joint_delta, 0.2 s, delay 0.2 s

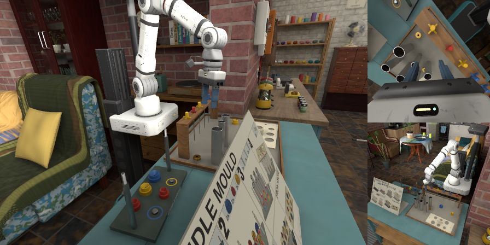R joints 22 15 108 -5 59 111, 483 -194 210, -5 -7 -100, -76 65 0, 51. Torso joints 502. Base. Camera 667 -841 416, -38 84 -39, 92 40 -5

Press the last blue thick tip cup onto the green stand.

R367494519489505639500 B500500500
